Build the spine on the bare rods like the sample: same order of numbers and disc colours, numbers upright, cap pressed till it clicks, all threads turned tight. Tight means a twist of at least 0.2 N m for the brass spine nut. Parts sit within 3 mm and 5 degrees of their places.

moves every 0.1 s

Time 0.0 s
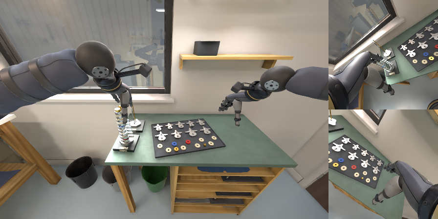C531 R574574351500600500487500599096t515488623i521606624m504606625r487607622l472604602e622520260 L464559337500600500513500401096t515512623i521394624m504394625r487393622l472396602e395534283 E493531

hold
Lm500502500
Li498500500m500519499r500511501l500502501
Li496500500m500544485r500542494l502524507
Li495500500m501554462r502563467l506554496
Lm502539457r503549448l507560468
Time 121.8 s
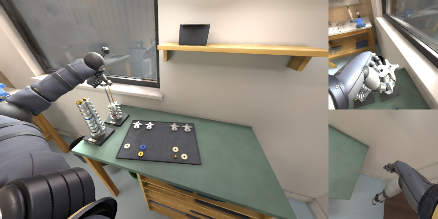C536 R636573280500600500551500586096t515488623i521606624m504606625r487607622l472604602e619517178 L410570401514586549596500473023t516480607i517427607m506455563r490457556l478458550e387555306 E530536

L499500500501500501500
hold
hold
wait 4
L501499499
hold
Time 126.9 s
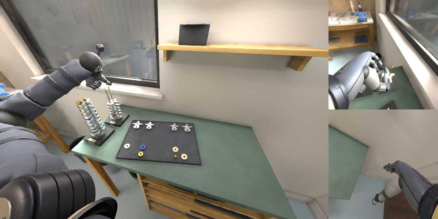C536 R636573280500600500551500586096t515488623i521606624m504606625r487607622l472604602e618517178 L414568394519580556597492478024t516480606i517426607m506456574r490460566l479461559e384558302 E530536

L534500480505495479500m500500501l500500501
L537516475506495475500
Re500500499 L537528469503494478500t500501500e492516487
L536536464498494486500
L536540463493495498500
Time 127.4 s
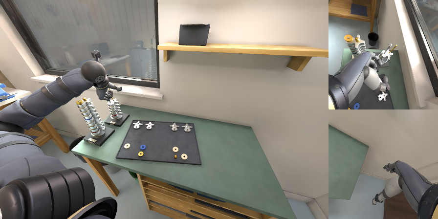C536 R636573280500600500551500586096t515488623i521606624m504606625r487607622l472604602e619517179 L436575379540564565589457488024t516480607i517426608m506456574r490460566l479461560e382563298 E530536

L534544463487495510500
L532542465483495518500
L529540468483495522500
L527539471485495521500e544471545
L525540472487496518500e547478541
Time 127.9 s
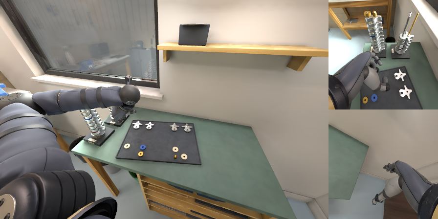C536 R636573280500600500551500586096t515488623i521606624m504606625r487607622l472604602e618517178 L451598360511587548599484506024t516480607i517426608m506456574r490460566l479461560e396550316 E530536

L525542472490496513500
L526547471492496508500
L526549473495497504500
L524548477497498501500
L520540482
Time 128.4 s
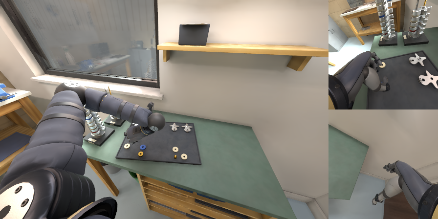C536 R636573280500600500551500586096t515488623i521606624m504606625r487607622l472604602e618517178 L463621346495592538599500512024t516480607i517426608m506456574r490460566l479461560e421551333 E530536

L514529488e524510510
L508518494
L503508497
hold
L500500500500500500500
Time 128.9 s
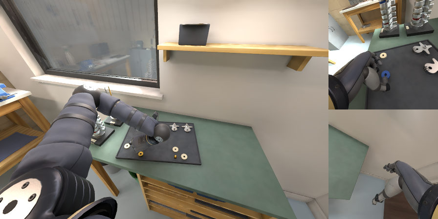C536 R636573280500600500551500586096t515488623i521606624m504606625r487607622l472604602e618517178 L468632342495593537599500513024t516480607i517426608m506456574r490460566l479461560e428554336 E530536

hold
hold
hold
hold
L500509500
L500519500
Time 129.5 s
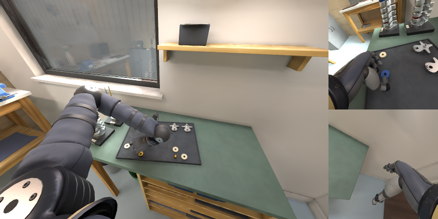C536 R636573280500600500551500586096t515488623i521606624m504606625r487607622l472604602e618517179 L468635342495593537599500513024t516480607i517426608m506456574r490460566l479461560e429555337 E530536

L500520500
L500515500t501497500i501505500
L499509500t501491500i501508500
L499505500t500498499i500503499m500500499r500500499l500500499
Lt500499500i500503500m500501500
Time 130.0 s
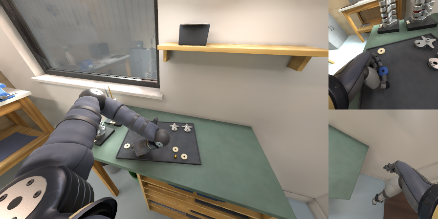C536 R636573280500600500551500586096t515488623i521606624m504606625r487607622l472604602e618517178 L468641342495593537599500513016t517475606i517432608m506456574r490460566l479461560e431559337 E530536

Lt500499500i500504500
Lm500500501
Lt500500499i500501500l500500501
Lt500497499i500503498m500499499r500500499l501500500
Li501504498m500500497r500500498l501499498
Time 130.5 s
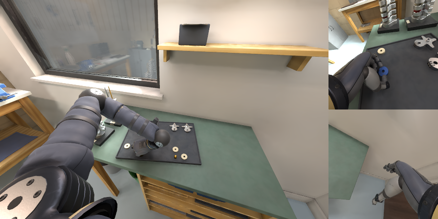C536 R636573280500600500551500586096t515488623i521606624m504606625r487607622l472604602e618517179 L468641342495593537599500513015t517475606i517434608m506456574r490460565l479461559e431559337 E530536

Lt501496499m500500497r500500497l501500497
Lt501496498i501505498m500500497r500500497
Lt501495498i501506498m500500497r500500497l500500498
Lt500494498m500500497r500500497l500500498
Li501507498m500500497r500500497l500500498
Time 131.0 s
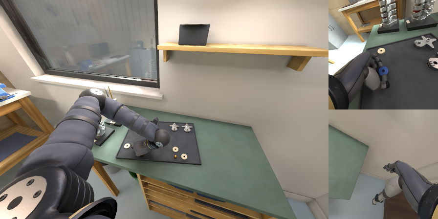C536 R636573280500600500551500586096t515488623i521606624m504606625r487607622l472604602e618517179 L468641342495593537599500513015t517475607i518433608m506456569r490460561l479461555e431559337 E530536

L500499500t500493497i501508497m500500497r500500497l501499498
L500490500t500492497i501509497m500500497l501499498
L500481500t500493497i501508497m500500497r500499498l500499498
L499481501t501496498i501505498
L497485504500501500500t501497498m500499499r499499499l500499499
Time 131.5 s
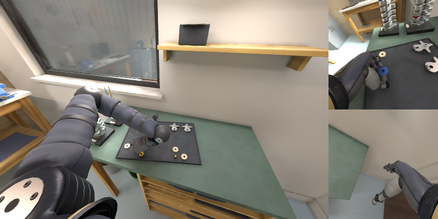C536 R636573280500600500551500586096t515488623i521606624m504606625r487607622l472604602e618517179 L468634342495593537599500513015t517474607i517433608m506456564r490459558l479459552e429556336 E530536

L493486511500504499500t500497498r499498500
L488483521501506497500
L481477531502509495500m500500501
L475471537503511493500
L471466540502511495500l500500501
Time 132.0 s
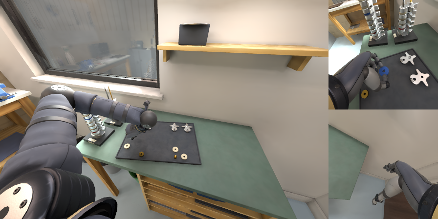C536 R636573280500600500551500586096t515488623i521606624m504606625r487607622l472604602e618517178 L459622357509592539600491497015t517474607i518433608m506456565r490457558l479459552e411551328 E530536

L470462541502511499500t500496498i501506498m500500499e461496471
L471460541501510502500t500495498i501507497r500500499l500500499e471497476
L471459539500509505500t500494498e480500482
L469457536500508506500t500493497i501508496m500499499r500500498e485500485
L467456532500506505500t500492497i502509496
